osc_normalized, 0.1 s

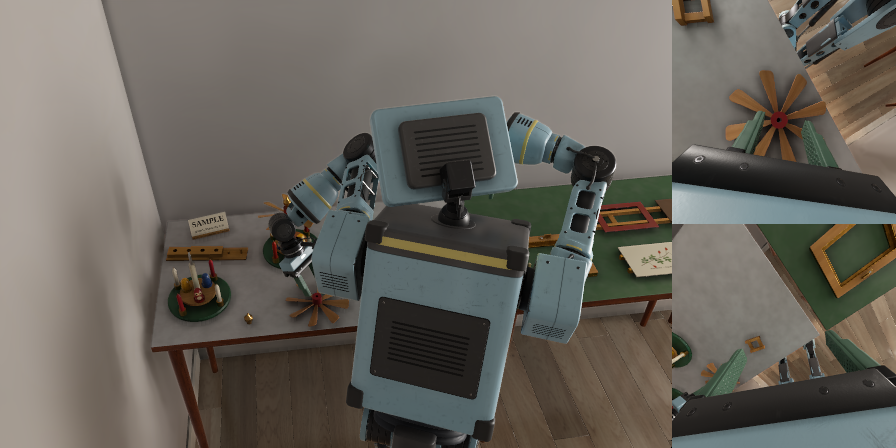R 449 0 316, 0 0 -100, 0 -100 0, 110. L 181 392 78, -13 -45 -89, -96 28 0, 52. Base. Camera -1053 -118 1462, 72 25 -65, 31 -95 -3

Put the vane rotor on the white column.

[0.000, 0.000, 0.000, 0.000, 0.000, 0.000, -1.00, 0.009, -0.011, -0.040, 0.001, 0.002, -0.029, 0.05, 0.000, 0.000, 0.000]
